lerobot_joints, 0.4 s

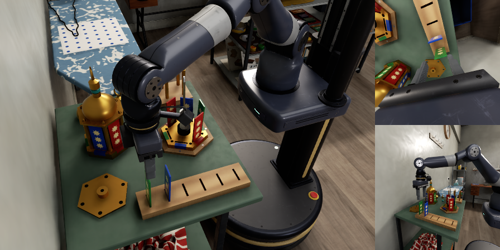R joints -30 56 40 -1 83 31, 600 305 151, 2 -1 -100, 2 100 -1, 52. Torso joints 480. Base. Camera 671 752 683, -25 -68 -68, -94 34 0
{"j1.pos": -29.8, "j2.pos": 56.3, "j3.pos": 40.0, "j4.pos": -1.0, "j5.pos": 83.2, "j6.pos": 31.0, "grip.pos": 47, "t1.pos": 480.1, "forward.pos": 0.0, "left.pos": 0.0, "turn_left.pos": 0.0}

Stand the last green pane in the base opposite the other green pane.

{"j1.pos": -29.9, "j2.pos": 59.3, "j3.pos": 36.8, "j4.pos": -0.7, "j5.pos": 83.0, "j6.pos": 29.7, "grip.pos": 47, "t1.pos": 480.1, "forward.pos": 0.0, "left.pos": 0.2, "turn_left.pos": 0.0}
